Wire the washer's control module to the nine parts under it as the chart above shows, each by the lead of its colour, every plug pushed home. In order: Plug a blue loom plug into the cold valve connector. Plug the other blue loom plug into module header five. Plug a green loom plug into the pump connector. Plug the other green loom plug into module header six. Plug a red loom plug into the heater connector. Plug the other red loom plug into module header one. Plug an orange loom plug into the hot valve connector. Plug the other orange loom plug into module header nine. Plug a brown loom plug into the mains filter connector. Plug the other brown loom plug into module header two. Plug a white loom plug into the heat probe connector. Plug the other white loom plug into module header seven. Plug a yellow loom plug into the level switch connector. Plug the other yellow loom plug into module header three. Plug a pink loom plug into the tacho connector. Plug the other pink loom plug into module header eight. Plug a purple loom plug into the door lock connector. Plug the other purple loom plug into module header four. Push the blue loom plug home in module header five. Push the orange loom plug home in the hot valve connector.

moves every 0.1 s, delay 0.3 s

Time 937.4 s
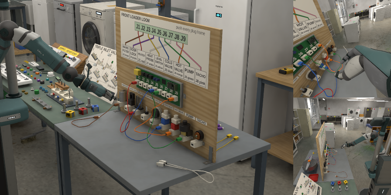C519 R454680772564558550554511417019t515523624i515570625m507544574e332597779

B437501489
B433501488
B431501487
B429501486
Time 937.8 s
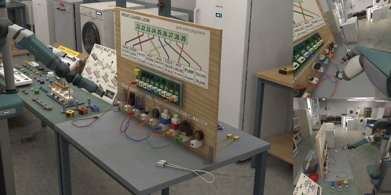C519 R442680788566558547551511415019t515523624i515570625m507544574e320597798

B428501486
B427501486
B427501486
B427501486
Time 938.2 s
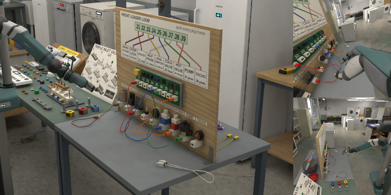C519 R428680808568558544548511413019t515523624i515570625m507544574e306597823

B428501486
B430501486
B432501487
B434501487
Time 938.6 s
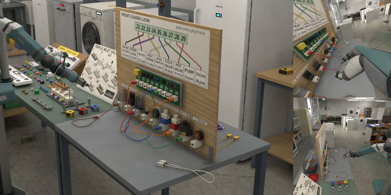C519 R415680827570558542544511411019t515523624i515570625m507544574e292597851

B436501488
B440501489
B445501490
B449501490
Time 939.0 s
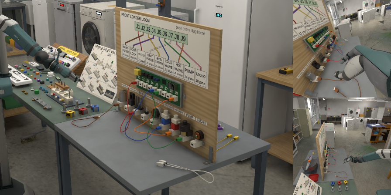C519 R401680851572558538540511409019t515523624i515570625m507544574e281597877

B453501491
B459500493
B465500494
B470500494
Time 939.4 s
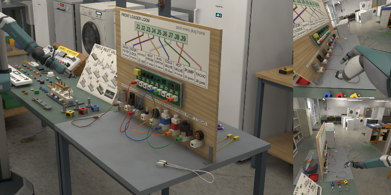C519 R392680867573558536537511408019t515523624i515570625m507544574e272597899

B475500494
B482500496
B489500497
hold
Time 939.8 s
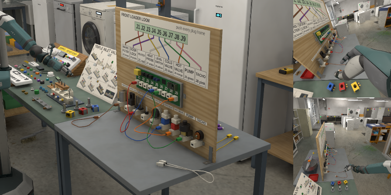C519 R385680881574558534535511407019t515523624i515570625m507544574e267597913

hold
hold
hold
hold
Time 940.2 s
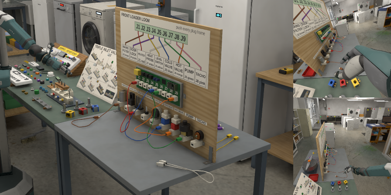C519 R383680885574558534534511407019t515523624i515570625m507544574e265597918

R504513494499500499500
R509528487498501499500
R514542481498501499500
R516551478497501498500
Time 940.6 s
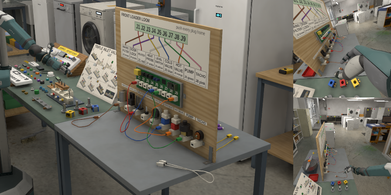C519 R383680885574558534534511407019t515523624i515570625m507544574e265597918

R516556475496501498500
R517556474496501498500
R517556474496501498500
R516554475496501497500
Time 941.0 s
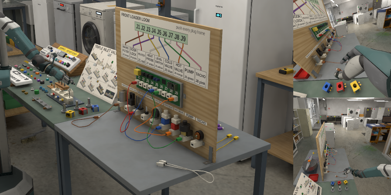C519 R388693879575558531533508406019t515523624i515570625m507544574e277607912

R513545478497501498500
R509532483498501499500
R504516491
R500505496
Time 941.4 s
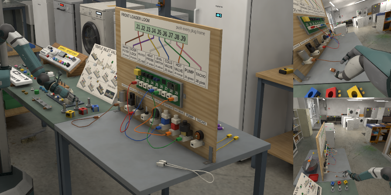C519 R395718868577558527532501405019t515523624i515570625m507544574e292626903

hold
hold
R511505499500500499500
R523511500501499499500
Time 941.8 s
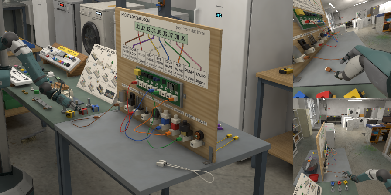C519 R399729863578558525531499405019t515523624i515570625m507544574e296635900

R532517501
R535518501501499499500
R532520502501499499500
R526522502501499499500
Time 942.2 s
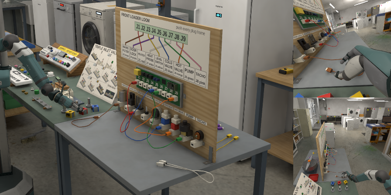C519 R404732862578557525532499405019t515523624i515570625m507544574e298639900

R517518502500499500500
R509512502
R503506501
R501501500500500499500
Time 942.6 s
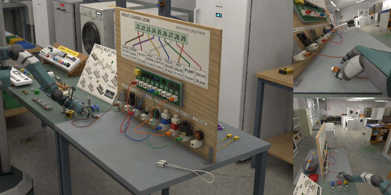C519 R417740863578556528534500406019t515523624i515570625m507544574e304656900

R500500500
hold
Rt500505500i500495500
hold
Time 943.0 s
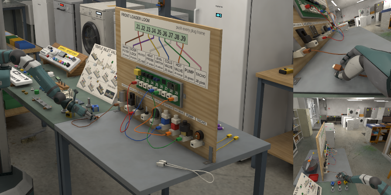C519 R420744864578556529534500406019t515523624i515570625m507544574e305661901

Rt500505500i500495500
Rt500505500i500495500
Rt500505500i501495500
Ri501495500
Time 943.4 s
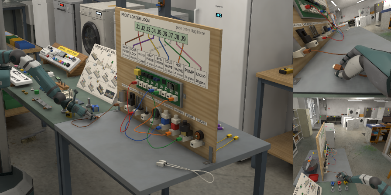C519 R420744864578556529534500406013t515527625i515567625m507544574e305661901

Rt500505500i501494500
Rt500502499i500497499
Rt501506498i501494498m500500498
Rt501510496i501490496m500500497
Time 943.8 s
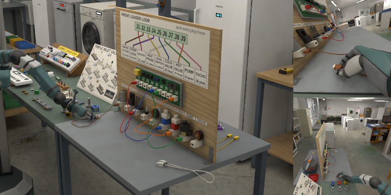C519 R420744864578556529534500406007t515531625i516562626m507544574e305661901

Rt501511497
Rm500500497
Rm500500497
Ri502490497m500500497
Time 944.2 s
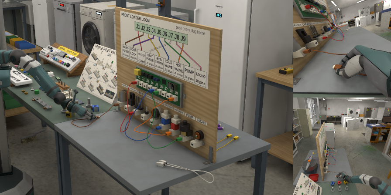C519 R420744864578556529534500406005t515532624i516561625m507544572e305661901

Rm500500497
R499498500t501512496i502488496m500500497
R498493499t501515495i502486495m500500497
R497485498i502485495m500500497
R495470497500501499500m500500497
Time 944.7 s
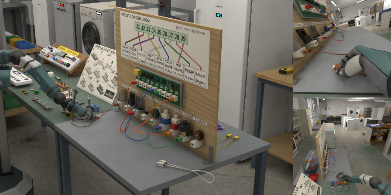C519 R420744864578556529534500406005t515532624i516561625m507544568e305661901

R492457497501502498500
R492446499503503495500
R494440502504503492500
R495436504505503490500
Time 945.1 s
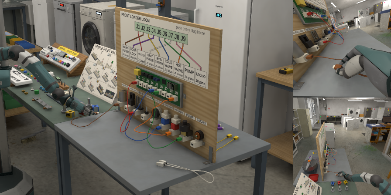C519 R418734863579555528533500406004t515533624i516561625m507544564e303654900

R495437505505503489500
R495437504505503489500
R495438504505502489500
R495437505505502489500
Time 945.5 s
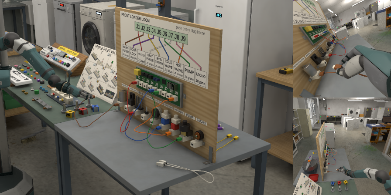C519 R416708863586543527529502404004t515533624i516561625m507544563e297636903

R495441505505502490500
R496451504505501492500
R498464503504501494500
R499481502502500496500
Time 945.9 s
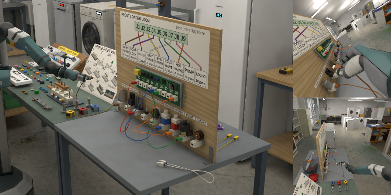C519 R414680865593526526526504404004t515533624i516561625m507544563e290621906

hold
hold
hold
hold
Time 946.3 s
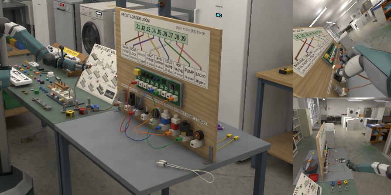C519 R413667866595517526526506404004t515533624i516561625m507544563e285614909

hold
hold
hold
hold
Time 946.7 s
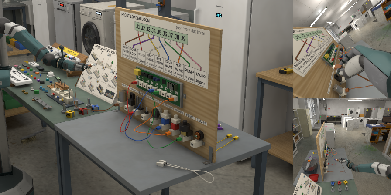C519 R413667866595517526526506404004t515533624i516561625m507544563e285614909

hold
hold
hold
hold
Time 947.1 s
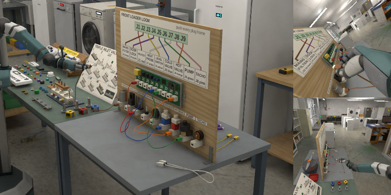C519 R413667866595517526526506404004t515533624i516561625m507544563e285614909

hold
B505500502
Rt503515496m500501499 B514500504
B524500506
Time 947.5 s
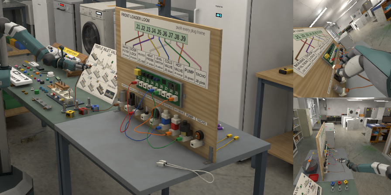C519 R413667866595517526526506404004t515533624i516561625m507544563e285614909

B533500507
B541500509
B549501511
B556501513
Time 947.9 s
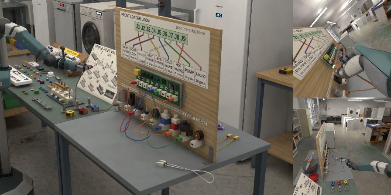C519 R415667863595517527526506404005t516533624i516561625m507545563e286614904

B561501513
B565501513
B567501514
B569501515
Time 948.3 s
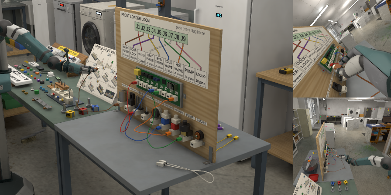C519 R425667847594517531530506405005t516533624i516561625m507545562e294614886

B569501515
B567501515
B563501513
B560501513
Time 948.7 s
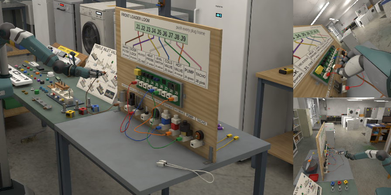C519 R438667828592517535534506406005t516533624i516561625m507545562e305614862

B553501511
B546500510
B539500508
Rt501514495 B530500507
